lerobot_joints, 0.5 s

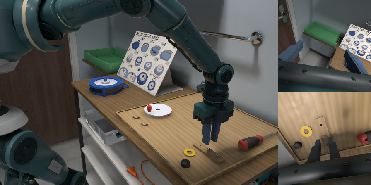R joints 45 114 -100 80 -56 46 -95, 102 -705 62, 0 -1 -100, 70 -71 1, 21. L joints 30 82 -2 137 -111 56 36, 450 265 417, 87 -31 -38, -34 -94 -1, 110. Torso joints 382. Base. Camera -541 -697 459, 88 30 -38, 32 -95 0
{"right_j1.pos": 45.4, "right_j2.pos": 113.8, "right_j3.pos": -99.9, "right_j4.pos": 79.7, "right_j5.pos": -55.6, "right_j6.pos": 45.7, "right_j7.pos": -94.6, "right_grip.pos": 19, "left_j1.pos": 30.1, "left_j2.pos": 81.5, "left_j3.pos": -2.4, "left_j4.pos": 137.1, "left_j5.pos": -111.2, "left_j6.pos": 56.4, "left_j7.pos": 35.9, "left_grip.pos": 100, "t1.pos": 382.5, "forward.pos": 0.0, "left.pos": 0.0, "turn_left.pos": 0.0}

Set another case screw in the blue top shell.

{"right_j1.pos": 46.1, "right_j2.pos": 110.0, "right_j3.pos": -103.9, "right_j4.pos": 77.4, "right_j5.pos": -53.7, "right_j6.pos": 42.3, "right_j7.pos": -95.6, "right_grip.pos": 19, "left_j1.pos": 30.0, "left_j2.pos": 81.6, "left_j3.pos": -2.3, "left_j4.pos": 137.0, "left_j5.pos": -111.2, "left_j6.pos": 56.4, "left_j7.pos": 35.9, "left_grip.pos": 100, "t1.pos": 382.5, "forward.pos": 0.0, "left.pos": 0.0, "turn_left.pos": 0.0}
